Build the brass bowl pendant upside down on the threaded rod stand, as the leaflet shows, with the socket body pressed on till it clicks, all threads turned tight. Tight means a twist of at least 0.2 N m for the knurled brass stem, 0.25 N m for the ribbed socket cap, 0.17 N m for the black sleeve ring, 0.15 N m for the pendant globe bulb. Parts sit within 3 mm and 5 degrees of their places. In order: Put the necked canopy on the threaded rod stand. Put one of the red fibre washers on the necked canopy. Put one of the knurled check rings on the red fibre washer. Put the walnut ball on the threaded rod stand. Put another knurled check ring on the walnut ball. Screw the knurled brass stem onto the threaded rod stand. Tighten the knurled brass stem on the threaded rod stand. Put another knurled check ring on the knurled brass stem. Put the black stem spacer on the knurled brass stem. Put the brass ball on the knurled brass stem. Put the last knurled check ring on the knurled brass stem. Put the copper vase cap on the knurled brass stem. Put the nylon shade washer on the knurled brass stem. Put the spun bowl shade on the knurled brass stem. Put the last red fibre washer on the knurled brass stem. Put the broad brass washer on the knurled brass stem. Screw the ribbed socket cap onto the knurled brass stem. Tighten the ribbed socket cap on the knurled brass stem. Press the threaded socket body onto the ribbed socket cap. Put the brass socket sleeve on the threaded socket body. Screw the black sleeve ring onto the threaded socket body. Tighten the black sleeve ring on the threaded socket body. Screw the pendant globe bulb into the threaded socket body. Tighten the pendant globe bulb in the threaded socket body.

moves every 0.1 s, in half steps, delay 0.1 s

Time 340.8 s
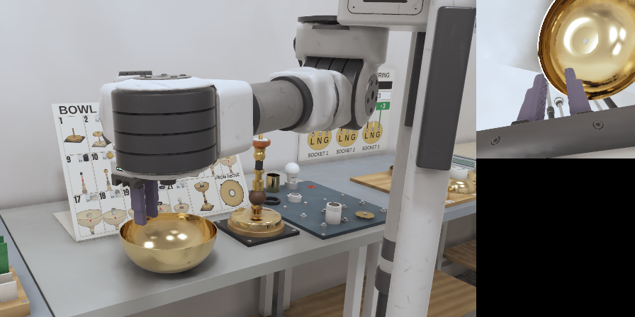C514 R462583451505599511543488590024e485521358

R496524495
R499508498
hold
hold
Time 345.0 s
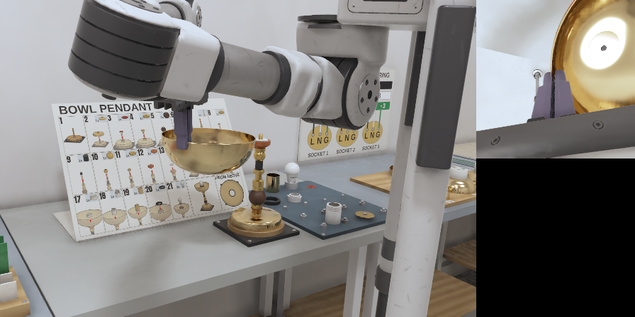C514 R478548469505599511543488590002e472503371

R536428541
R540440543
R544456548
R547474555
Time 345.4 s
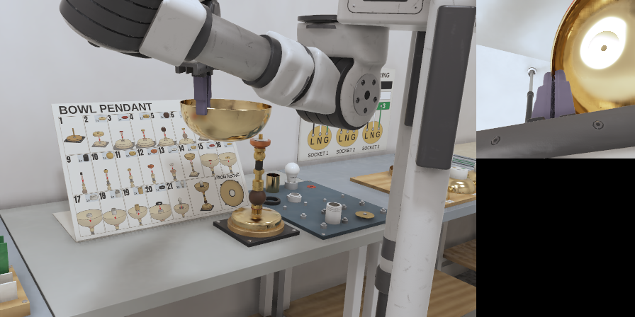C514 R488533480505599511543488590002e466488385

R551488558e476464573
R550496556e471480577
R546498552e466502579
R540500543e472508568
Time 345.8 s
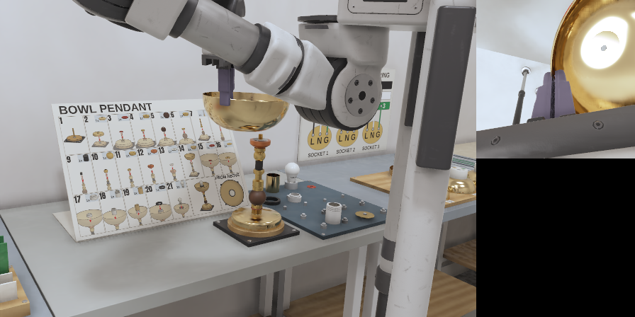C514 R498531492505599511543488590002e460483402

R531500534e478512557
R522502525504500498500e482518543
R517508518e485522533
R512514512
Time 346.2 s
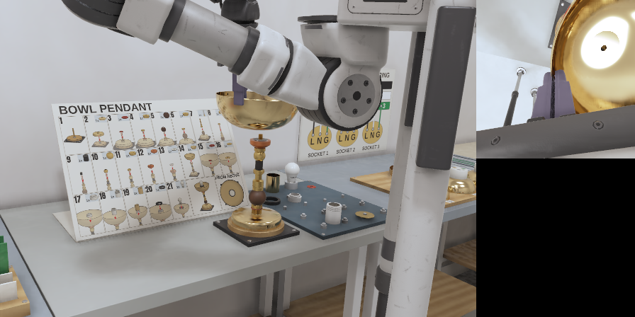C514 R504533498505599512542487590002e456486412

R508514507
R504506505
R501500502
hold
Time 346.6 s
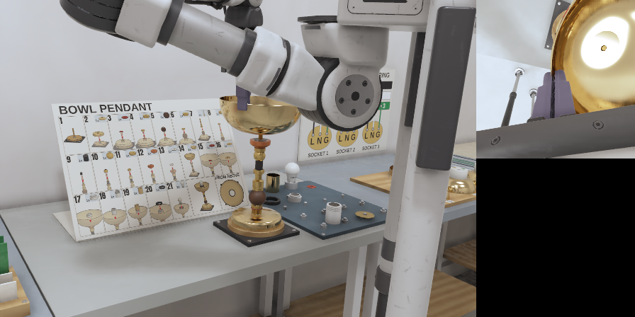C514 R505535499505599512542487590002e455486414

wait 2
R503500501501500497500
R503502503
R503504503
R505504502
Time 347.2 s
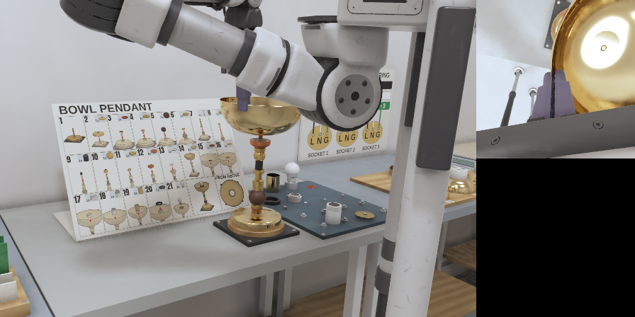C514 R505535499506599511542487590002e455486414

R505506502
R503506501
R500508500
R500508500502502499500
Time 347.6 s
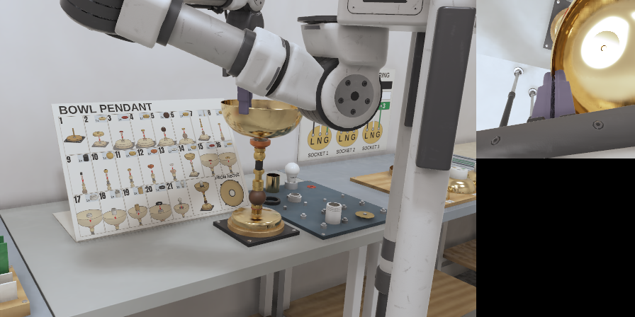C514 R506537499506599511542487590002e455486415

R500508500
R500508500
hold
hold
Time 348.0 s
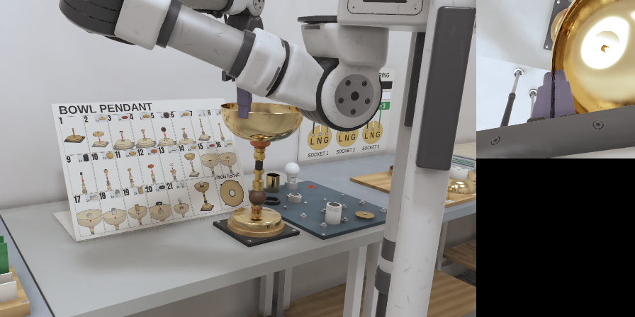C514 R506539499506599512543487589002e455487415

R503500501
hold
R501502502500500500520
hold
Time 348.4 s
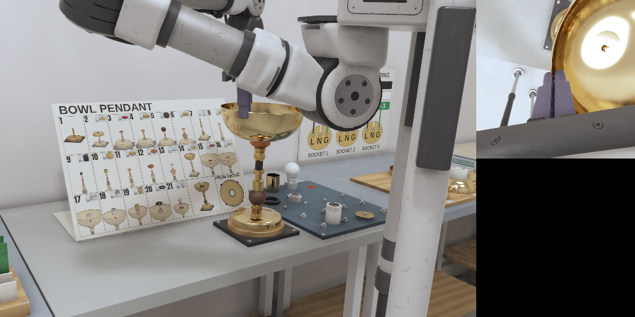C514 R506539499505599512543487590002e455487415

hold
hold
hold
hold
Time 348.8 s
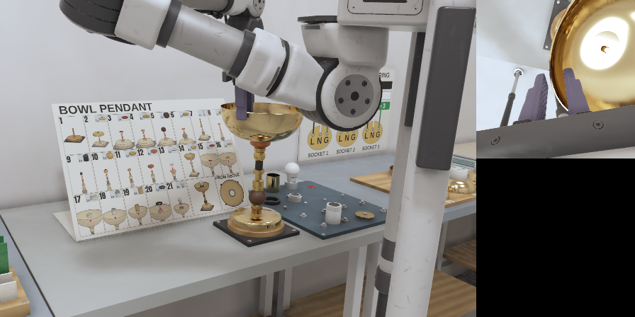C514 R506539500506599512543487590022e455487415

R500494500
R500472500
R503452507500498500518
R519456537498488501500e500478557
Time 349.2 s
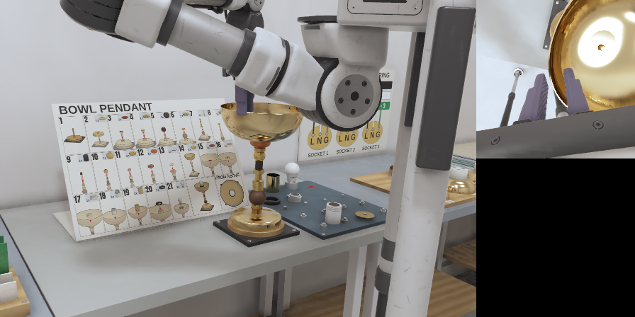C514 R506535500506599512543487590022e455486415

R536470569496480500500e489500615
R544488587496478500500e494504637
R547500593496476502500e508502637
R550502594496476502500e518500630
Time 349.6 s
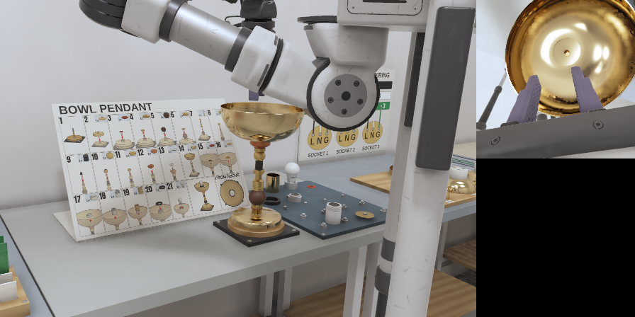C514 R514530515504599510530490595040e454484435

R551504593498476501500e531496620
R550504596498476501500e534508618
R550506594498476501500e543510612
R550512594497476499500e550500600
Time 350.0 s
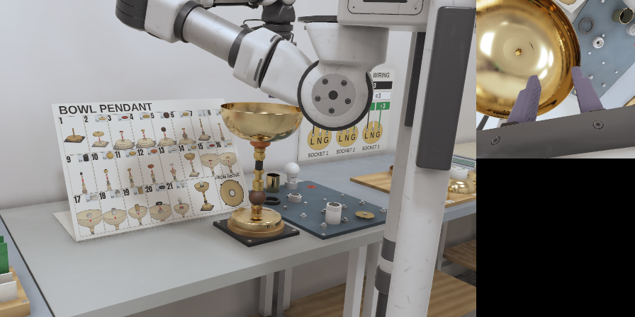C514 R525531535501600507512493599040e460485462

R549518592498476501500e557496591
R548526590498476501500
R545536589497478499500
R544544587497478499500
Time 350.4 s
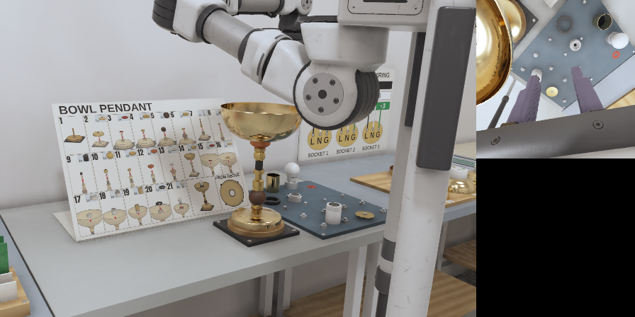C514 R536535555500600504494496600040e472485483

R544548586497476499500
R545548585497476499500
R544548586497476499500
R543548584497476499500
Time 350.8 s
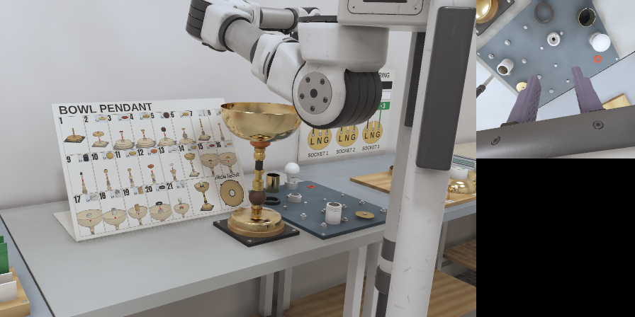C514 R547546576500600501475499597040e490491503

R540548578498478501500
R532542560500482500500
R518536540500488500500
R507522519500494500500
